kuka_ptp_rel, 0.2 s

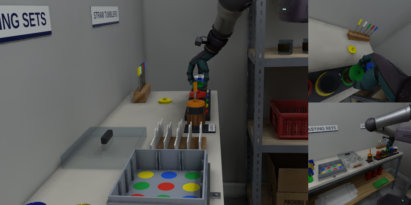R joints -42 106 -58 118 153 50 -61, 429 -161 99, -1 2 -100, 75 -66 -2, 51, tips 15 14 124, 24 80 126, 6 80 125, -10 43 56, -22 41 51. Torso joints 899. Base. Camera 374 1251 385, 16 -95 -25, -99 -16 -5

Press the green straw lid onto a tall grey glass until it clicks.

PTP_REL {A1 0.02, A2 0.40, A3 0.33, A4 -0.51, A5 0.45, A6 -0.31, A7 -0.01}
GRIP(35.7)
SET_thumb({thumb_x 1.9, thumb_y 14.2, thumb_z -4.2})
SET_index({index_x -0.7, index_y -6.9, index_z -1.9})
SET_middle({middle_x -0.4, middle_y -6.3, middle_z -1.3})
